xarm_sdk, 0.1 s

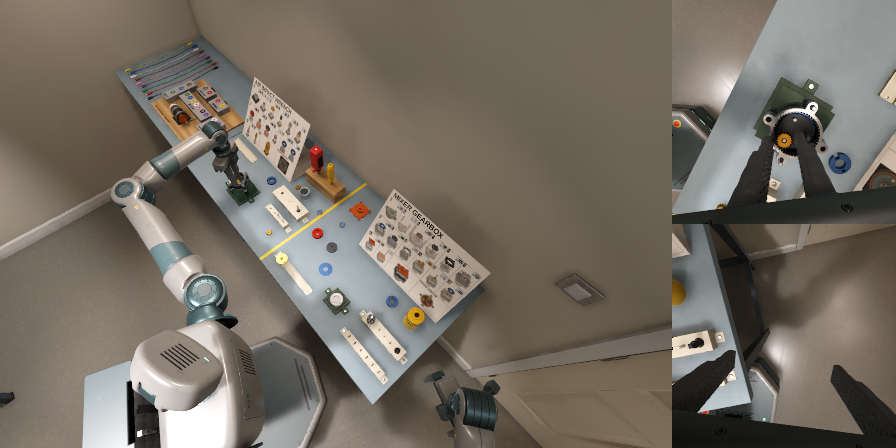R 602 -239 163, 0 0 -100, 0 -100 0, 128. L 210 795 121, 0 0 -100, 53 85 0, 30. Base. Camera 342 -123 1173, 16 46 -87, 94 -34 -1
right.set_servo_cartesian([602.2, -238.6, 162.8, -179.9, -0.2, -0.1])
right.set_gripper_position(850)
left.set_servo_cartesian([210.0, 795.5, 120.9, -179.8, 0.0, 148.1])
left.set_gripper_position(196)
base.move(0.0, 0.0, 0.0)

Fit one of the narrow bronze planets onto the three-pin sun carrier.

right.set_servo_cartesian([602.2, -238.8, 162.7, -179.9, -0.2, -0.1])
left.set_servo_cartesian([221.5, 793.5, 147.1, -179.9, 0.1, 148.1])
base.move(0.0, -0.1, 0.0)
